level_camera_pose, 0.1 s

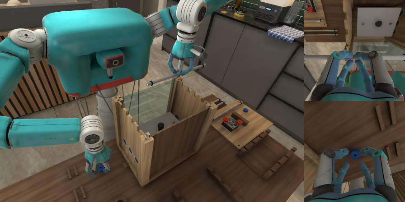R -155 636 330, 0 100 0, -77 0 64, 42, tips 0 -28 123, 27 0 123, 0 28 123, -27 0 123. L 128 342 562, 0 100 1, -20 1 -98, 12, tips 0 13 121, 13 0 121, 0 -12 121, -13 0 121. Base. Camera 650, 5 66 75, 100 -7 0
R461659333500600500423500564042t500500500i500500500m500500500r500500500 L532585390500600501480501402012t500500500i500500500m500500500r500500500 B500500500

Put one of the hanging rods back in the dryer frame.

R461659332500600500423500564042m500501499 L522585381500600500480500402000t500489493i481500489m501520487r517500490
